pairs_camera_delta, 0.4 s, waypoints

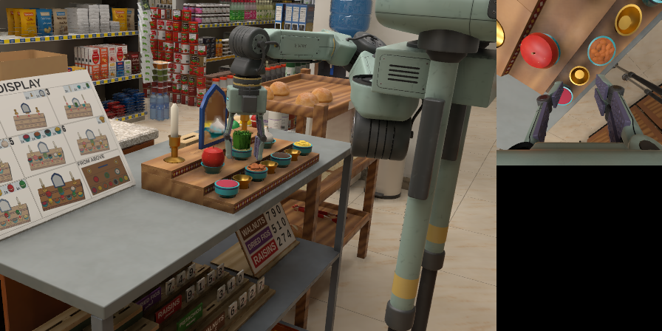R -11 -35 1257, -5 95 31, 98 0 18, 55. Base. Camera 475, 5 -95 -31

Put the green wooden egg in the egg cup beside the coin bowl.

position x=+2 y=-38 z=-13 rotation rx=+0.0 ry=+0.0 rz=-0.2 | base forward=+0 left=+0 turn_left=+0.0
